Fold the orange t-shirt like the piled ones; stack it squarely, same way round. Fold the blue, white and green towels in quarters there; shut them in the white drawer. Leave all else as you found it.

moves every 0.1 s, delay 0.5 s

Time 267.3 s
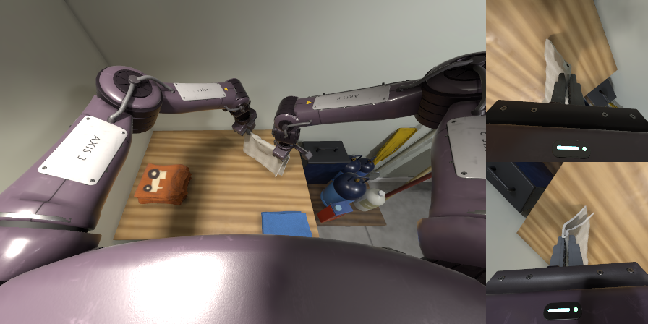C558 R545648351522594526440534427005e585540305 L507648383522594526560466572005e448549311 E500558

R484515481503500498500e481512507 L484515480503501497500
R483515480504500497500e478515506 L483515480503501497500e473512496
R483516479504500497500e476518505 L483516479504500497500e469518493
R483516479504500497500 L483516479504500497500e469519491
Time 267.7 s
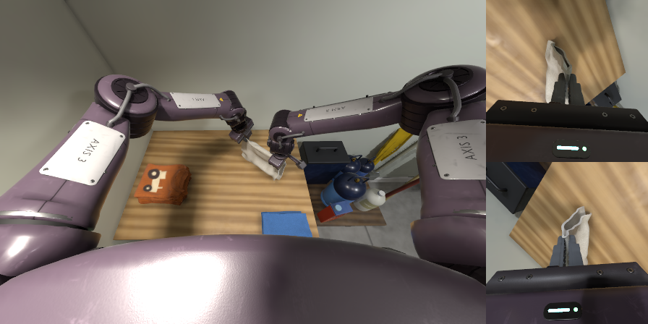C558 R542657346522594527440535428005e581546307 L503657379522594527560466572005e443552311 E500558

R485516480504500497500 L484516480504500497500
R485517480503500497500 L484517480503500497500
R485518481503500497500 L485518481503500497500
R485518481503500497500 L486518481503500497500e481517489
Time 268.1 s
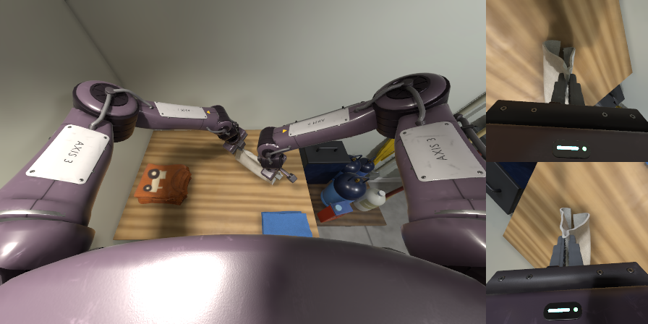C558 R536664339525592531442540429005e573551310 L497664371525592530559460571005e432555310 E500558

R486517481504500498500 L486517481503500497500e480519487
R487517481504500498500 L486517482504500497500
R487517482503500497500 L487517482503500498500
R487516483503500497500 L487516483503500498500e487515488
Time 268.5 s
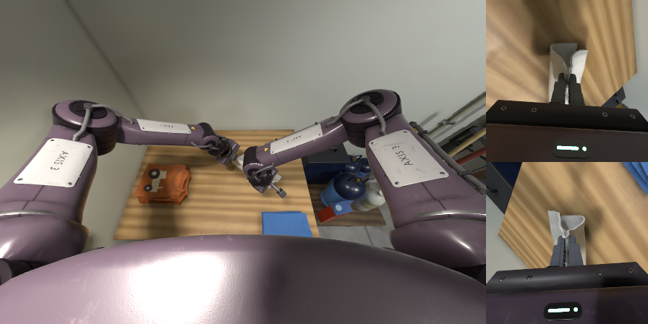C558 R529672330529589535444546431005e563560311 L490672362529589535557454569005e420562306 E500558

R488516484503500498500 L488515485503500498500e485518485
R489516485 L489516484503500498500
R490515486502500499500e487520488 L490515485503500498500
R491514486503500498500e489522487 L491514487502500498500e493513488
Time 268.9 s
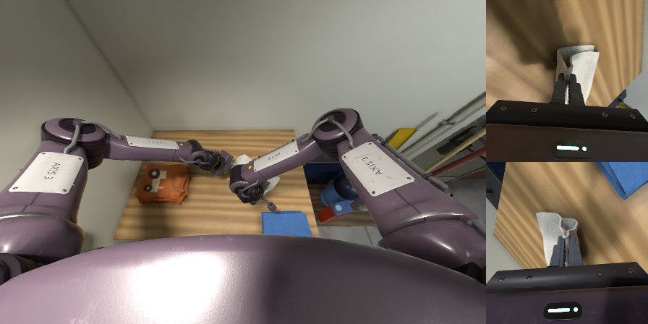C558 R522680322532586540445551434005e552569309 L483680354533586539555449566005e411568301 E500558

R492513487e489520487 L491513488502500498500e491515487
R492512488502500499500e492519487 L491512488e494512489
R493510490502500499500e496518487 L493510490502500499500
R495508492501500499500e498516489 L495508492502500499500
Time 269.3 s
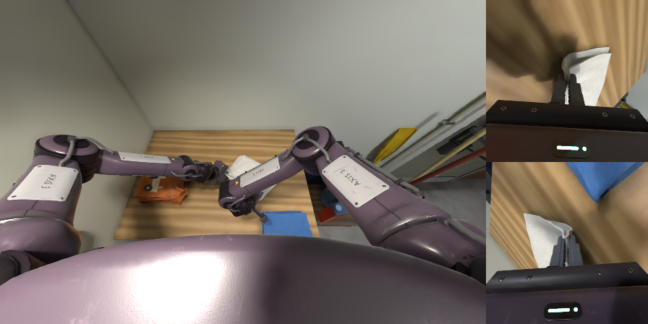C558 R517687315535584542447555435005e542578305 L478687348535584542553445565005e405574295 E500558

R498504495501500499500e499509494 L498504495
hold
hold
hold
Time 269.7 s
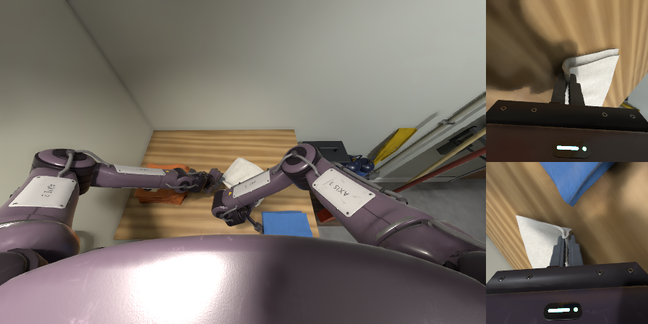C558 R512694310537582545448558437005e538588299 L473694342537582544552442563005e401580290 E500558

hold
R502500499 L502498499
R503500500 L503498500
hold
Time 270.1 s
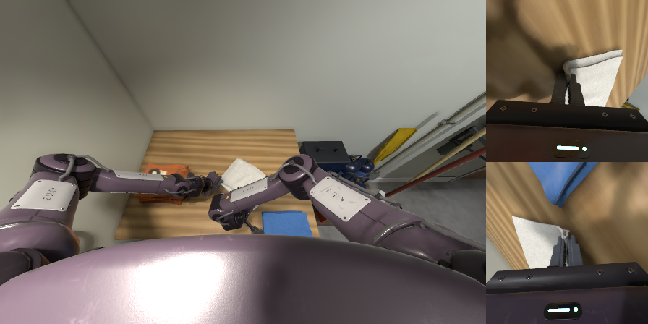C558 R511696308538581546449559438005e537592296 L472696340537581546551441562005e401581289 E500558

hold
hold
R501498499500500500511 L501498499500500500511
R501496499500500500515 L501496499500500500515
L501496500
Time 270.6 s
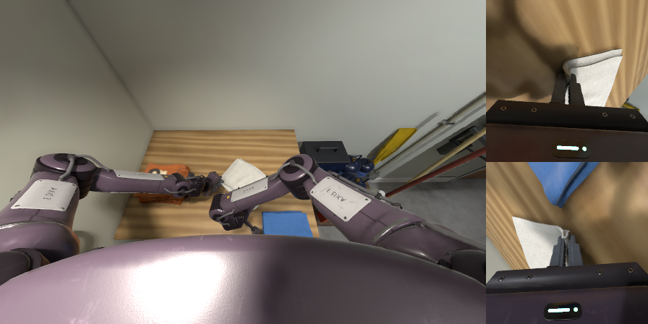C558 R511696308538581546449559438005e538592296 L472696341537581546551441562005e401581289 E500558

R501497499500500500517 L500496499500500500513
R498493496499500501500 L497494495499500501500
R495489492497500503506 L495490493497500503506
R495484489494500505500 L493484492494500505500
R497481490493500506500 L493480492492500506500
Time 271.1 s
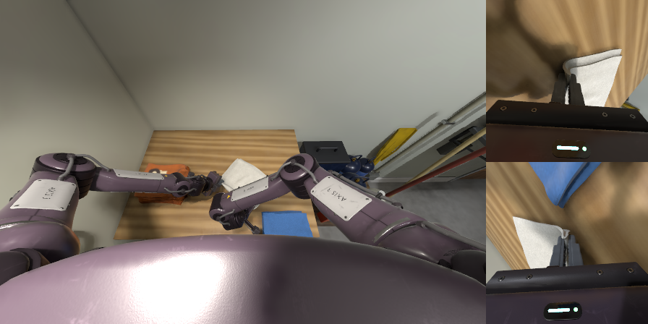C558 R511695308538581545449559437007e538591296 L472695341537581545551441563016e401581289 E500558

R500484497494497505500 L495483494494497505500
R504490504496494504504 L498489495496495503504
R506492508497492503500 L500491495496493502500
R506490509497491503503 L500491495496492502503
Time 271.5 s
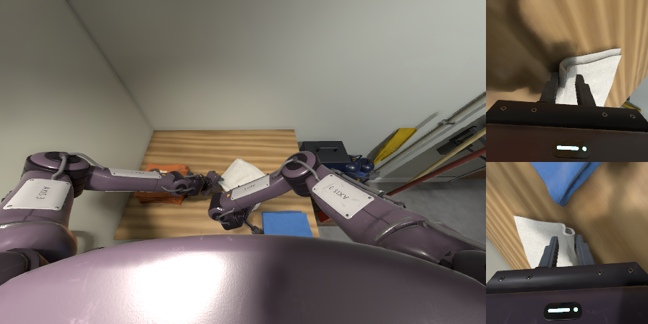C558 R510693307536583543447556436028e539590298 L471693339536583543553444564028e399578289 E500558

R507490510497491503500 L501490494496491502500
R507490512497490503503 L501489494496490502503e504496505
R507489513496488503500 L502489494495489502500
R507489513495488503503e525475507 L502489494495489502503
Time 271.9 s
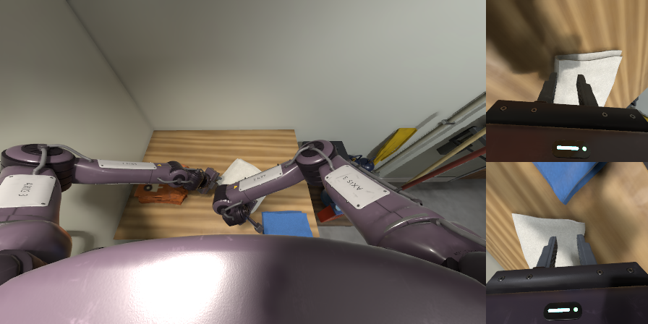C558 R510686306527589537447546429032e548585303 L468686337529588537553453571032e396573289 E500558

R507490514495487503500e525476505 L502490493495488502500
R507490515495487503500e524477503 L503490493494487502500
R506491515495486503500e521477502 L504492492494487501500
R506493516495486502505e517482500 L505493492495486501505
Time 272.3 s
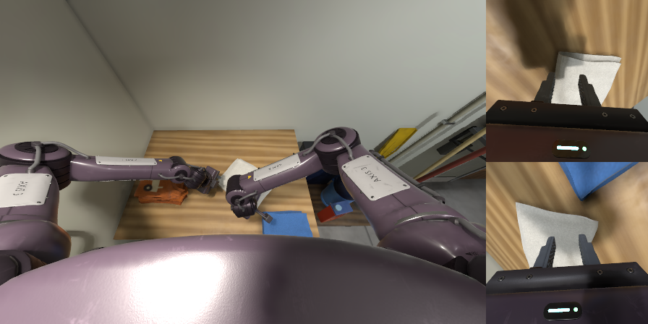C558 R512682311518591536456540420038e558577307 L468682335521591535544459580038e396571290 E500558

R506495516495486501500e515484500 L505495492495485501500
R505496517495485501500e513488499 L506496493495485501500
R504497518495484501500e513495497 L506499493495485501500
R504499518495484501503e510499497 L508500492495485500503
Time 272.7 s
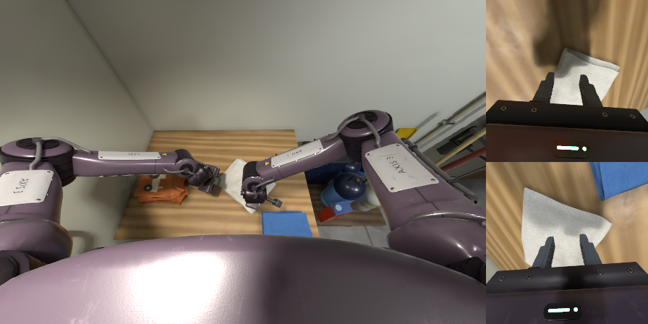C558 R515678317508595531471532410041e569567309 L469677332513595530528468590041e398571292 E500558

R503500517495485500500e504499499 L509500493495485500500
R502499517496485499500 L509499493495484500500
R501499516496484499500e497500501 L509499494495484499500
R501500516496484499504e497506500 L509500494495485499504
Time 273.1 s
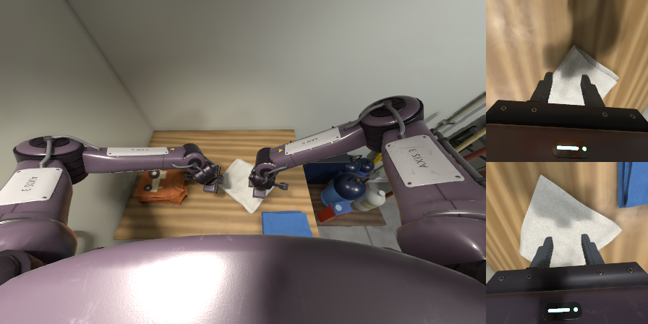C558 R517675325499597524492524403046e575560309 L470675329505597525508475597046e402573294 E500558

R500500515496485499500 L510500495496485499500
R500500515496485499500 L511500495497485498500
R500500514496486498500 L511501495497485498500
R499500513497486498500 L511501496497486499500
